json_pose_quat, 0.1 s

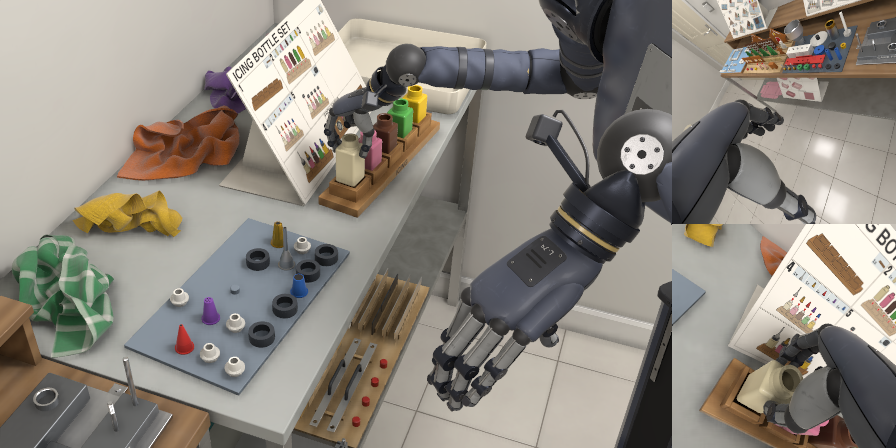R 239 -606 120, -1 0 -100, 57 -82 0, 38, tips 15 18 124, 24 72 125, 6 71 125, -10 42 56, -22 42 51. L 498 201 437, 0 0 -100, -100 0 0, 96, tips 15 12 123, 21 -106 124, 4 -106 125, -13 -107 122, -28 -104 102. Camera 856 610 997, -34 -71 -62, -90 44 0
{"right": {"position": [0.239, -0.606, 0.120], "rotation": [0.000, 0.955, 0.297, -0.003], "gripper": 0.038, "thumb": [0.015, 0.018, 0.124], "index": [0.024, 0.072, 0.125], "middle": [0.006, 0.071, 0.125], "ring": [-0.010, 0.042, 0.056], "little": [-0.022, 0.042, 0.051]}, "left": {"position": [0.498, 0.201, 0.437], "rotation": [0.000, 0.707, -0.707, 0.000], "gripper": 0.096, "thumb": [0.015, 0.012, 0.123], "index": [0.021, -0.106, 0.124], "middle": [0.004, -0.106, 0.125], "ring": [-0.013, -0.107, 0.122], "little": [-0.028, -0.104, 0.102]}}

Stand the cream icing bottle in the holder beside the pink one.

{"right": {"position": [0.239, -0.605, 0.107], "rotation": [0.001, 0.954, 0.301, -0.003], "gripper": 0.024, "thumb": [0.016, 0.036, 0.120], "index": [0.023, 0.062, 0.123], "middle": [0.005, 0.062, 0.122], "ring": [-0.011, 0.042, 0.056], "little": [-0.021, 0.041, 0.051]}, "left": {"rotation": [0.000, 0.708, -0.707, 0.000]}}
